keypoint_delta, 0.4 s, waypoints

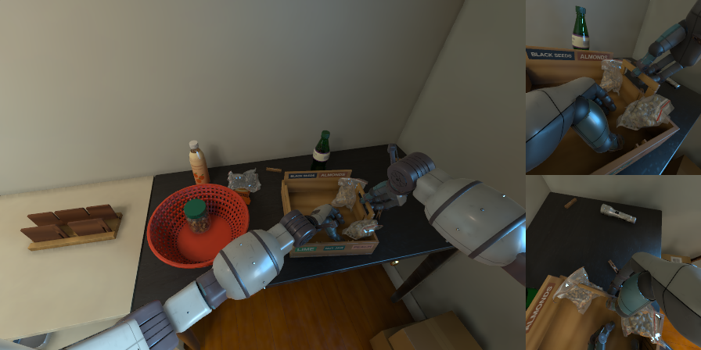R 373 659 548, -51 81 30, 85 52 6, 5, tips 22 44 153, 30 68 153, 7 70 153. L 278 742 484, 67 74 -10, -14 0 -99, 58, tips 21 -19 153, 30 -97 154, 6 -98 154. Base. Head 12 44. Camera 1528, 0 69 72, 100 0 0

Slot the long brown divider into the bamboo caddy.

R502507500501501498492496497t505535486i499484493m500492496 L524499501500501501499501501t500500500i500500500m500500500 B500500500 E499500
